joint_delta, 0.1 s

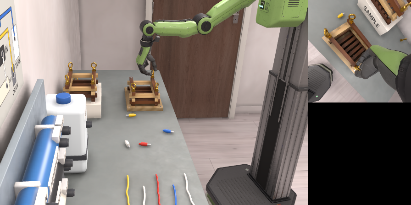R joints 50 1 43 -92 -7, 604 -171 126, -58 -7 -81, 81 8 -59, 17, tips 16 32 125, 22 64 125, 4 64 127, -10 40 66. Torso joints 871. Base. Camera 1124 1484 784, -28 -86 -43, -96 29 5

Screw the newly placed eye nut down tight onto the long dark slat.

R501500498501500483t500508500i499493500m500492499r500500500 B500500500
